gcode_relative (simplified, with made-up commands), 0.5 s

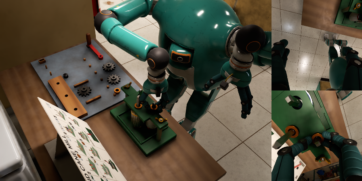R 417 115 163, 0 0 -100, -83 56 0, 21, tips 0 -19 145, 12 20 146, -12 19 146. L 323 332 306, 0 0 -100, 0 -100 0, 126, tips 0 75 145, 12 -74 147, -12 -74 147. Base. Camera 926 521 928, -49 -48 -73, -72 70 2

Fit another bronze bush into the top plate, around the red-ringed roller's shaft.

T1 G91 G1 X-2.0 Y-2.5 Z40.3 A0.0 B0.0 C0.0 S37.9
T1 M100 (thumb) 0.0 -8.9 0.2
T1 M100 (index) 0.0 7.3 0.2
T1 M100 (middle) 0.0 8.3 0.2
